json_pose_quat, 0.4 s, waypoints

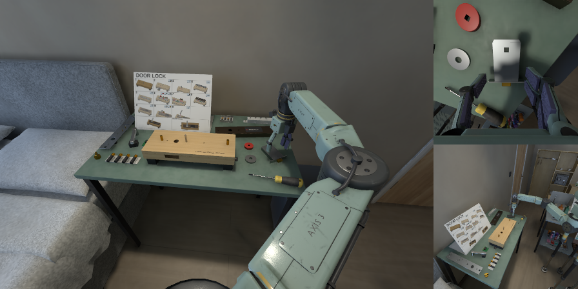R 721 -431 63, 0 0 -100, 12 -99 0, 74. Base. Head -16 40. Camera 238 -23 549, 74 -21 -64, -27 -96 0
{"arm": {"position": [0.721, -0.431, 0.063], "rotation": [0.001, 0.998, 0.061, -0.002], "gripper": 0.074}, "base": [0.000, 0.000, 0.000], "head": [-0.272, 0.690]}

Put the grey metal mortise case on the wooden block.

{"arm": {"position": [0.723, -0.431, 0.021], "rotation": [0.000, 0.998, 0.056, -0.002]}}
